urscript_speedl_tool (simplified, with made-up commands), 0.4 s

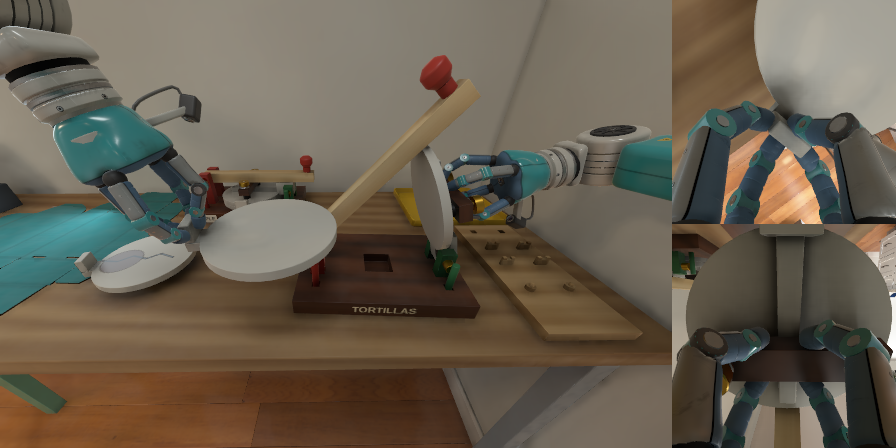R 185 146 337, -96 28 4, -23 -67 -70, 36, tips 0 -23 123, 24 0 122, 0 26 122, -26 0 123. L -180 141 229, 31 95 7, 92 -32 22, 6, tips 0 12 122, 18 0 122, 0 -7 122, -20 0 122. Base. Head 14 31. Camera 326, 0 52 85, 100 0 0

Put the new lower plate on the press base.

right: speedl(in_tool([0.000, 0.000, 0.000, 0.00, 0.00, 0.00]), a=5)
right: rq_move(212)
right: set_thumb([0.000, 0.000, -0.003])
right: set_index([0.000, 0.000, 0.000])
right: set_middle([0.000, 0.000, 0.000])
right: set_ring([0.003, 0.000, 0.000])
left: speedl(in_tool([-0.135, 0.159, 0.082, 0.03, -0.05, 0.12]), a=5)
left: rq_move(255)
left: set_thumb([0.000, 0.000, 0.000])
left: set_index([0.000, 0.000, 0.000])
left: set_middle([0.000, 0.000, 0.003])
left: set_ring([0.000, 0.000, 0.000])
set_base([0.000, 0.000, 0.000])
set_head([0.00, 0.00])
